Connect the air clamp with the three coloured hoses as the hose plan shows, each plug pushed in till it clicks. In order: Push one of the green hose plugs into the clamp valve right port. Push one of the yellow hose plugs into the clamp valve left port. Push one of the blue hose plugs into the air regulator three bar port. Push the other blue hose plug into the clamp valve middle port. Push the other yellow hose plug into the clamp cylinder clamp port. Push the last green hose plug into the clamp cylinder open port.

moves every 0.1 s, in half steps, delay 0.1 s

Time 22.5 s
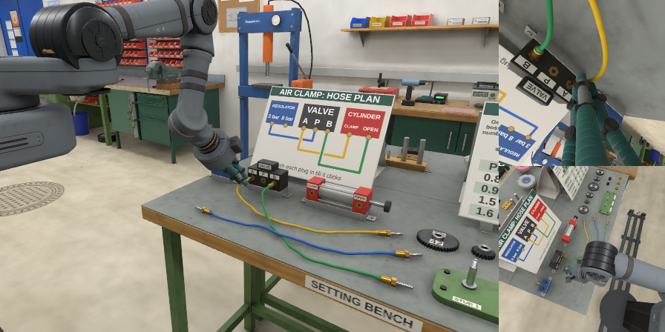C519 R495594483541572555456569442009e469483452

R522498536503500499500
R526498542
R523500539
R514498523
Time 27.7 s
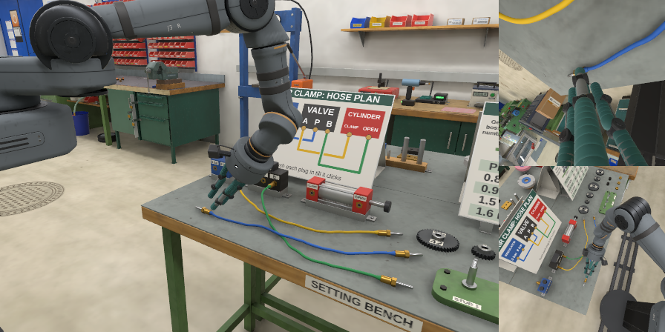C519 R478595450449578537563563455026e497482415

R481534508
R492528504
R499518502
R500512500
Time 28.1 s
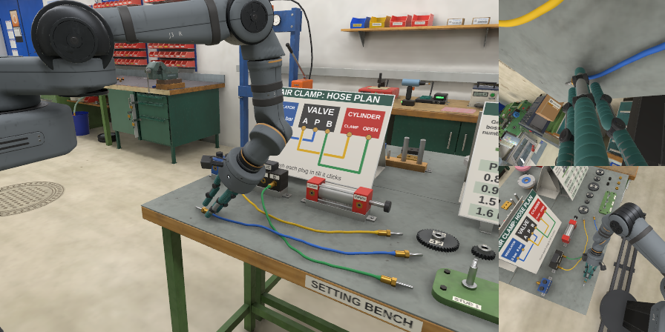C519 R474602452449578537563563455026e497488418

hold
hold
R502506501498500499474
hold
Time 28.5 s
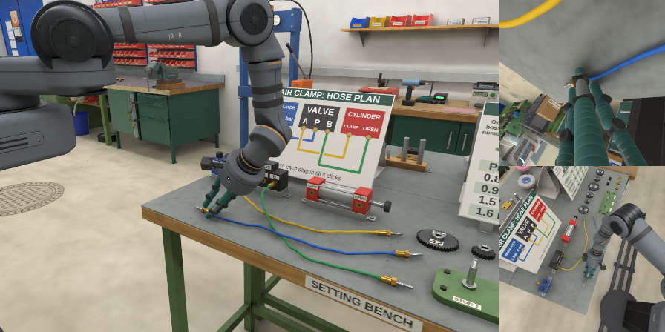C519 R474602451449578537563563455026e497489418

R500506500501500498500
hold
hold
R500498500
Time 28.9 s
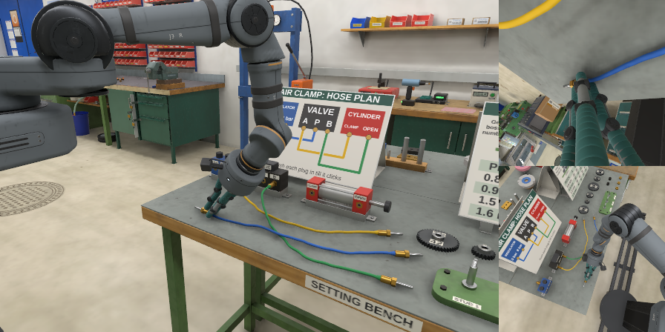C519 R474603451450578537563563455012e497489418

R500482500
R498464499500506500500
R493440502500520500500e483438480
R487426508502534501500e475424473
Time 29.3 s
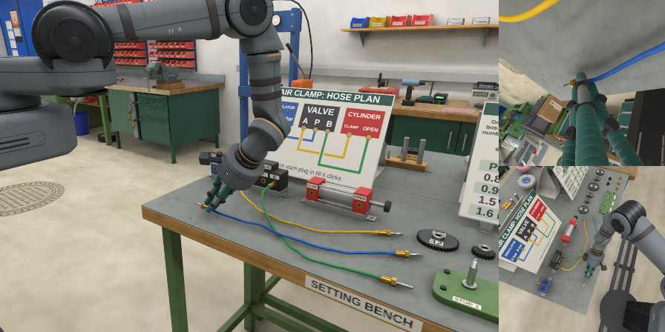C519 R474598451452578539562562452011e497485418

R482436524504546501500e472440483
R480460542505552504500e472462502
R482484557505554504500
R484498564503554503500
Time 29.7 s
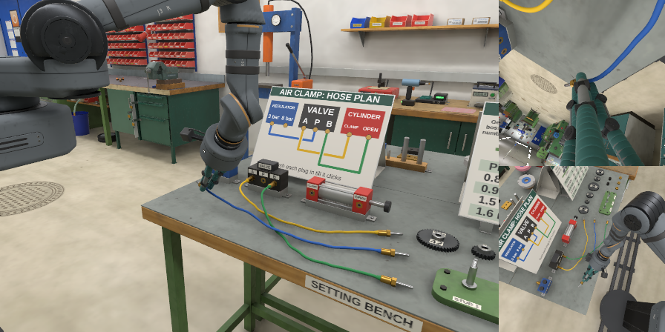C519 R470586458468577555542563435010e490471416

R484502570504554501500
R483502574504554499500e433512584
R480504577503556499500
R479504579503556499500
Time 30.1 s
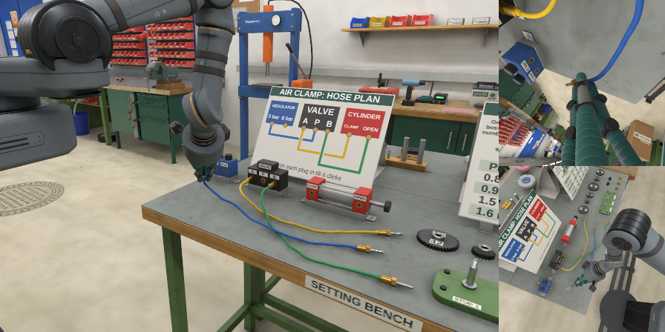C519 R467586474492576565512565425010e480472430

R480504582503554499500
R480502584504556499500
R478504577505556497500
R476510568505556497500
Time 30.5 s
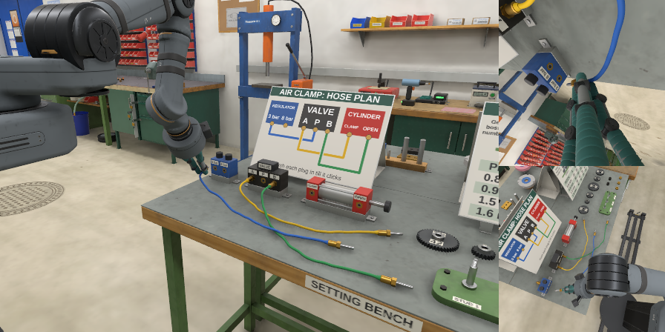C519 R463587490518575564481566427010e456474452

R477522552504550499500
R480530536503540499500
R488528519503522499500
R495520509502508501500
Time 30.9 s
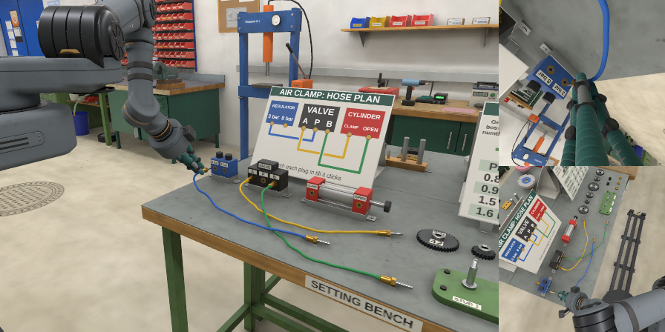C519 R459592500538574556460567438010e432478466

R499510504
hold
hold
hold
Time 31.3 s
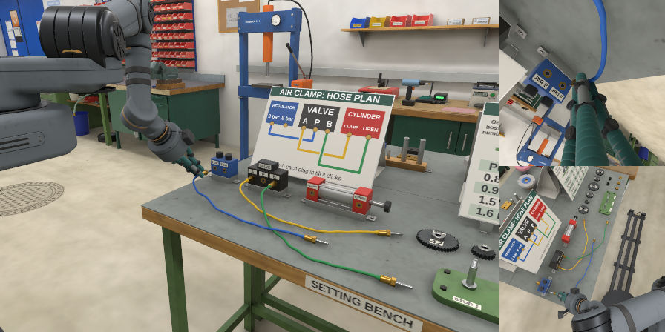C519 R459594500539574555459568439010e430481467

hold
R503498505505506497500
R506498508511510493500
R505500510511508493500
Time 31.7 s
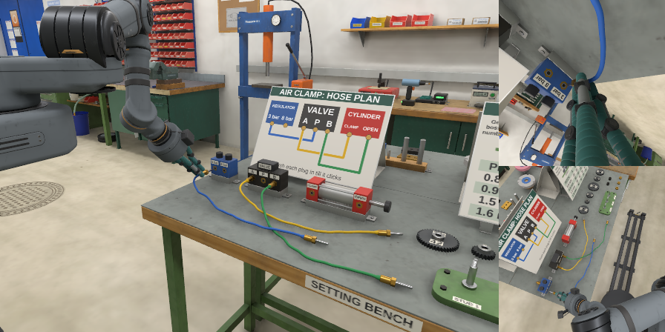C519 R460594501541572556458570442010e429482467

R507500511508504496500
R508500513
R512500516
hold
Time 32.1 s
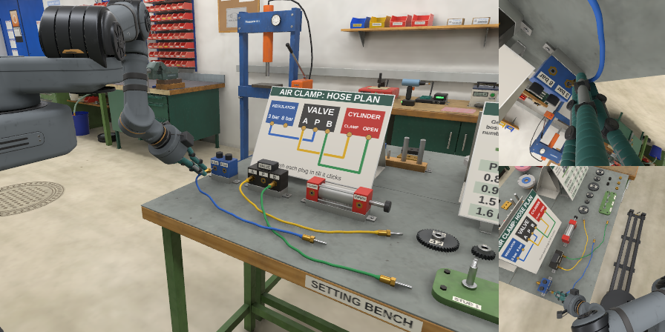C519 R461594503545568558458573446010e427485468

hold
hold
R500500500
R501500503
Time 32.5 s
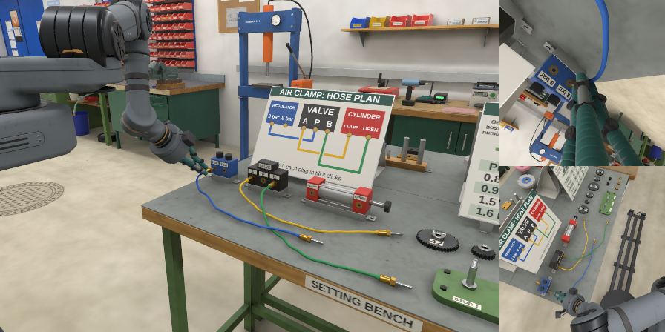C519 R462594504545568558458573446010e428485468

R507500511
R513500519
R519500527
R521500534
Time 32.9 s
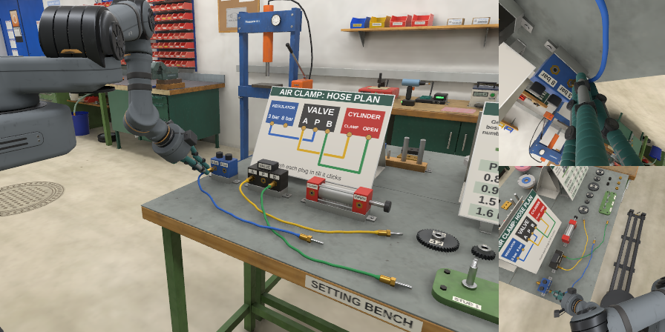C519 R463594506544569558458573446010e430485469

R522498536
R526498542
R519500531
R515498526
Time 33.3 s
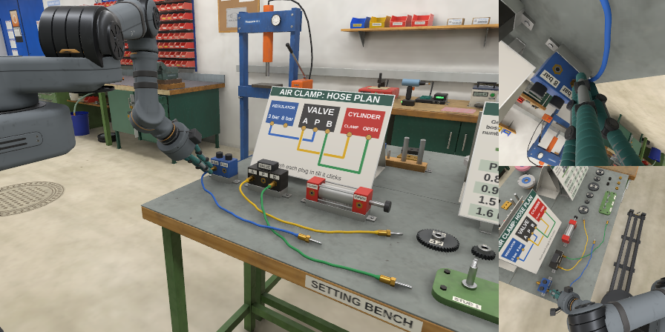C519 R465594509543570556458571444010e433484470

R505498510
R495498494
R493498489
hold
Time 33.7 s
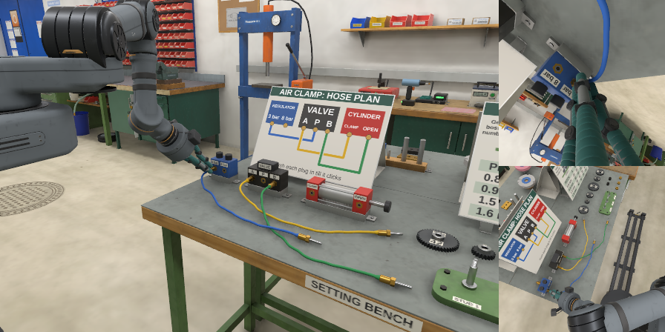C519 R465594509545568558458573446010e431485469

R493500489
hold
hold
R493498489497500501517
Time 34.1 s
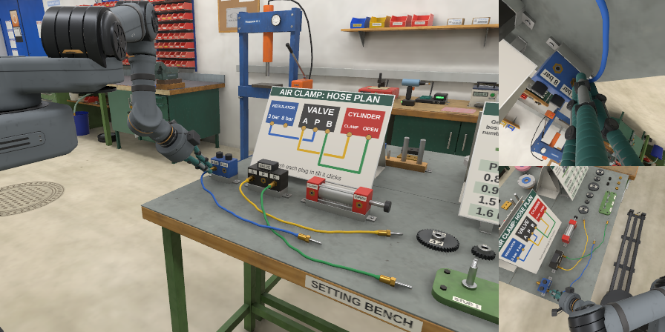C519 R465594509545567559459574447009e431485469

R491492489497502501500
R488470484499504502500
R490454480499510502500
R502452467499526502500
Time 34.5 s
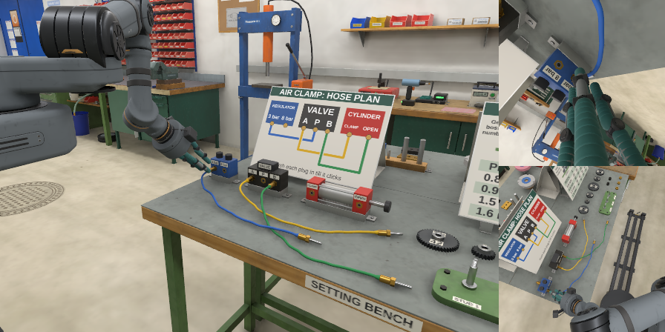C519 R463589506545568557457573447026e429482468

R516460455499540504500
R540476435499548504500
R564490418499552504500
R581498404499552504500
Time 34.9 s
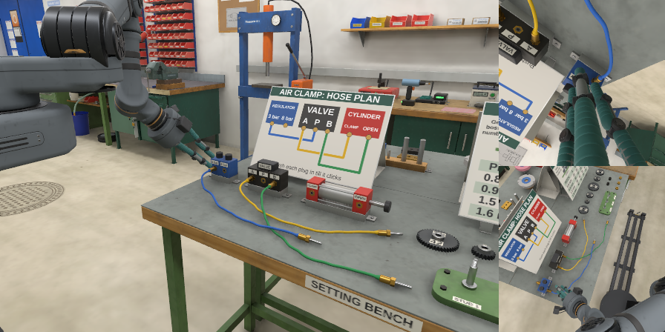C519 R468582494558570542441571462026e424472466

R585500397499552504500
R585498397499550504500
R586496395499552504500
R586498395499552504500
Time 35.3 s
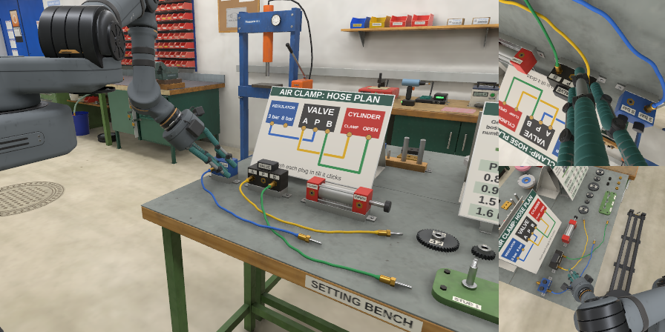C519 R486582472567573517428569487026e435470463

R585500397499550504500
R587500398498550506500
R585502399498552506500
R580514408499550504500
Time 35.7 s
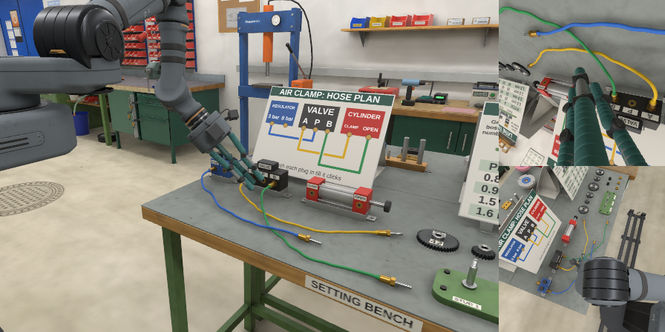C519 R505582449565576491426566515026e453467456

R574530419499550504500
R560542437499548504500
R543548457499546504500
R526538479499532502500
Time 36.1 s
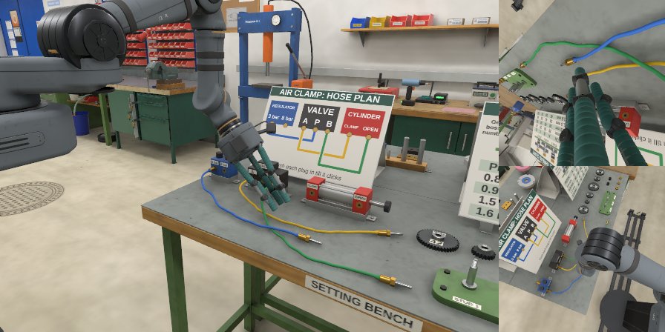C519 R519589432554578467434563541026e472472450

R511524493500516500500
hold
hold
R500500500500500500500
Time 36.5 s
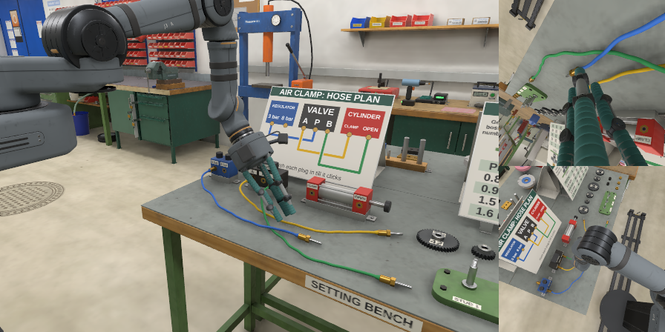C519 R522593430549578461439563548026e477478451

hold
hold
R509508490500494500500
R521518479500490500500
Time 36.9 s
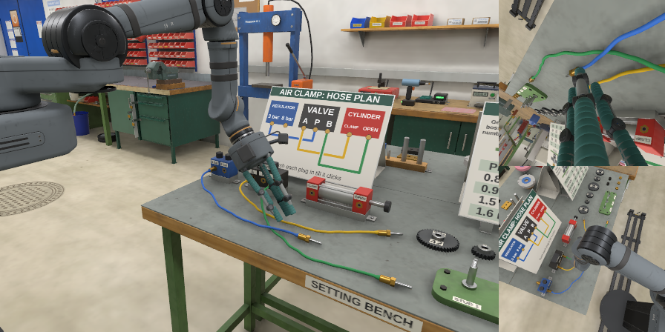C519 R522593430549578461439563548026e477478451

R532528470500486500500
R537532470500482500500
R523532480501486498500
R509526492
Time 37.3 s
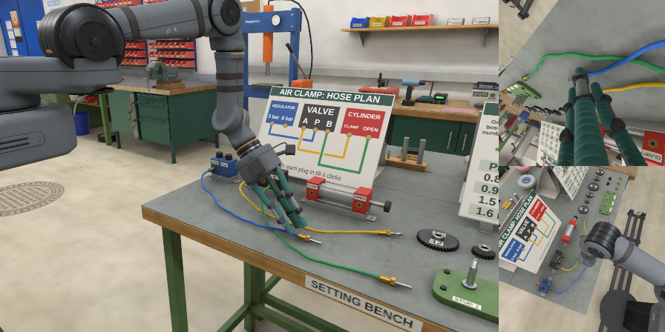C519 R528600423553578466434563541026e482483444

R502518501500496500500
R501510503
R499506497502500501500
hold
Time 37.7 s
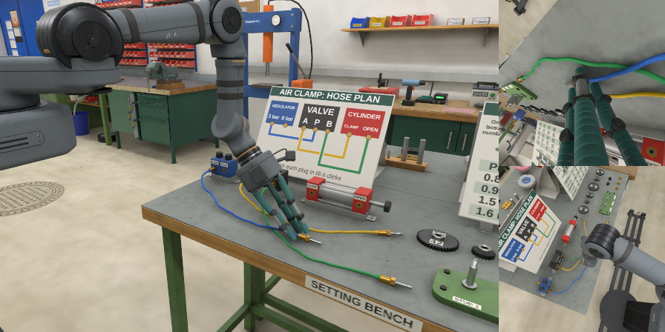C519 R529602423555577468434564539026e483487443

hold
hold
R500506500500500500474
hold
hold
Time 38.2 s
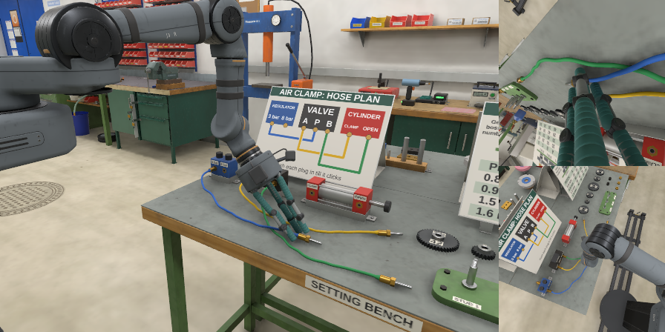C519 R529602423555577468434563540026e483487443

R501504503
hold
R500498500
R500482500500498500500
